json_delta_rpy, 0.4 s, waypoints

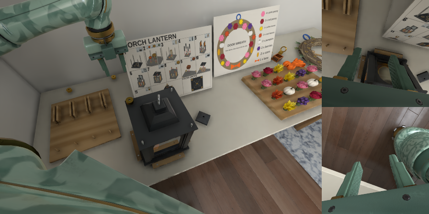R 300 -370 201, 1 0 -100, -99 12 0, 48. L 433 328 246, 4 1 -100, 71 -70 2, 48. Base. Head 24 55. Camera 143 29 573, 52 23 -82, 40 -92 0

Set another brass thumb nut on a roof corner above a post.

{"right": {"position": {"x": 0.0, "y": -0.2, "z": -0.1}}, "left": {"position": {"x": 25.1, "y": 30.8, "z": 4.3}, "rotation": {"roll": -1.1, "pitch": -1.3, "yaw": 25.6}}, "base": {"forward": 0.1, "left": 0.0, "turn_left": 0.0}, "head": {"pan": 0.0, "tilt": -0.1}}
